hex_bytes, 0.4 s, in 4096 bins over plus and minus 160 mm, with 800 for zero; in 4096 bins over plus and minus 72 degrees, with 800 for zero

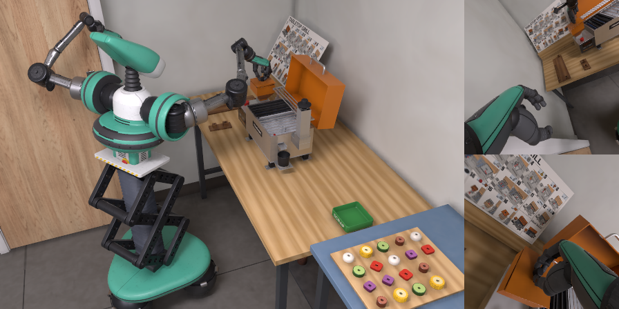R 119 987 2039, 9 100 -3, 96 -8 26, 9, tips 15 30 124, 23 54 125, 6 54 124, -10 43 56, -22 42 51. L -600 847 2070, 0 100 0, -82 0 -58, 41, tips 15 -19 124, 24 -74 126, 7 -75 125, -10 -40 66, -22 -39 60. Base. Camera 1265, -2 58 81, 100 4 0

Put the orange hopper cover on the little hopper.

81A7DB804809809804FFF80080080080080080080080080080080080080080080080080080080080080093E800800800800800800800800800800800800800800800800800800
